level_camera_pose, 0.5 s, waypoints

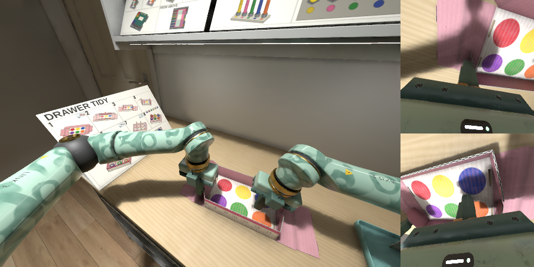R 186 425 229, -19 98 10, 88 22 -42, 0. L -1 409 271, 5 100 -3, 90 -5 -44, 0. Base. Camera 1239, 0 55 83, 100 0 0
R547606307481598510588522458000 L500602318505600497590495456000 B500500500

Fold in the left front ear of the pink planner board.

R547608307480597510588523458000 L512604315520597491588478458000
